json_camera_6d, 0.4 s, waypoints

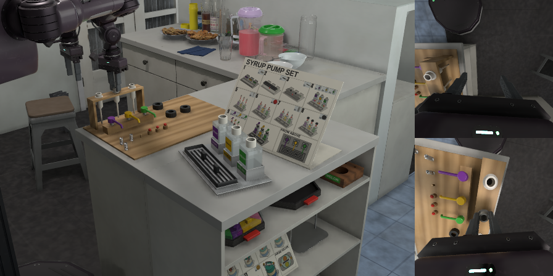R -358 -197 1901, 2 90 43, -84 -22 50, 20. L -530 -251 1940, 1 90 43, -59 -34 73, 76. Base. Camera 783, -1 -90 -43
{"right": {"position": [-0.358, -0.197, 1.901], "rotation": [-0.547, 0.369, -0.752, -0.837, -0.220, 0.501], "gripper": 0.020}, "left": {"position": [-0.530, -0.251, 1.940], "rotation": [-0.804, 0.266, -0.531, -0.594, -0.339, 0.729], "gripper": 0.076}, "base": [0.000, 0.000, 0.000]}

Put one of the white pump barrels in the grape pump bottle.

{"right": {"position": [-0.351, -0.310, 1.841], "rotation": [-0.547, 0.369, -0.752, -0.837, -0.219, 0.501], "gripper": 0.000}, "left": {"position": [-0.530, -0.251, 1.940], "rotation": [-0.804, 0.266, -0.531, -0.594, -0.340, 0.729], "gripper": 0.076}, "base": [0.000, 0.000, 0.000]}
